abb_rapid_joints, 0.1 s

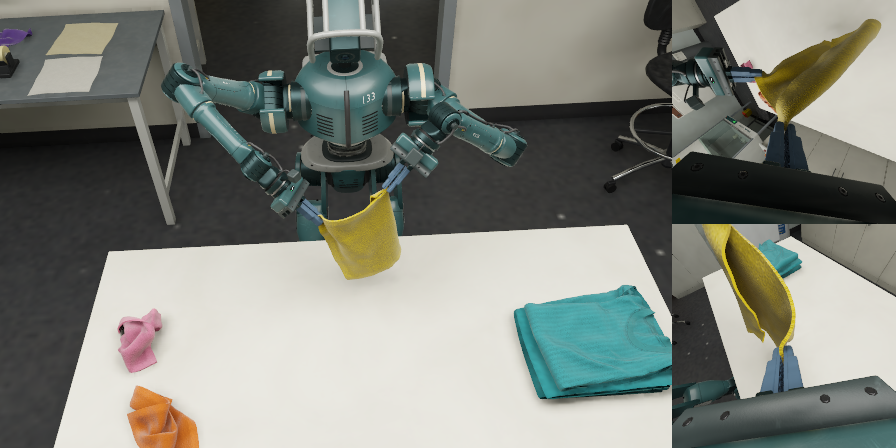R joints 143 41 -145 113 -15 24 -57, 473 -90 1088, 29 70 -65, 93 -36 2, 3. L joints 84 41 -46 105 95 -83 -135, 481 88 1199, 34 -65 -68, 43 75 -50, 3. Torso joints 385. Base. Camera 1670 -32 2281, -70 -1 -71, 3 100 -4
T_ROB_R: MoveAbsJ [142.6,40.9,-145.3,113.4,-15.4,23.6,-56.7], vmax, fine, tool0;
T_ROB_R: g_MoveTo 2.6;
T_ROB_L: MoveAbsJ [83.6,40.9,-45.8,105.2,94.7,-82.6,-135.4], vmax, fine, tool0;
T_ROB_L: g_MoveTo 3.2;
Set_torso [385.3];
Set_base [0.0,0.0,0.0];

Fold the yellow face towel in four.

T_ROB_R: MoveAbsJ [142.7,39.0,-142.5,108.2,-20.0,33.9,-53.8], vmax, fine, tool0;
T_ROB_R: g_MoveTo 0.0;
T_ROB_L: MoveAbsJ [80.5,42.5,-44.2,105.4,96.4,-80.8,-143.0], vmax, fine, tool0;
T_ROB_L: g_MoveTo 0.7;
